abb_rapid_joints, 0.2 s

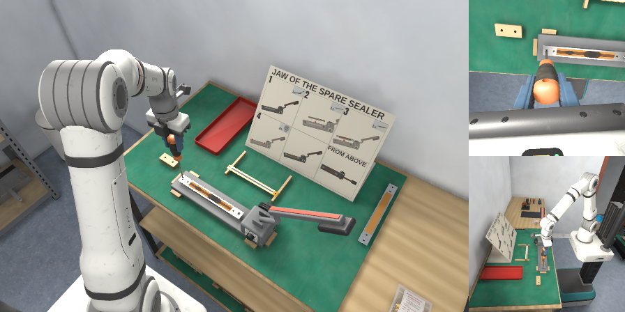R joints -30 22 111 0 50 -157, 468 238 217, -3 -2 -100, 12 -99 2, 31. Torso joints 532. Base. Camera 31 -288 978, 51 36 -78, 55 -84 -3
MoveAbsJ [-30.2,21.7,110.6,0.0,50.1,-156.7], vmax, fine, tool0;
g_MoveTo 31.1;
Set_torso [532.4];
Set_base [0.0,0.0,0.0];

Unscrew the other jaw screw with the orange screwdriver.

MoveAbsJ [-30.2,21.9,110.9,0.0,49.5,-157.2], vmax, fine, tool0;
g_MoveTo 22.0;
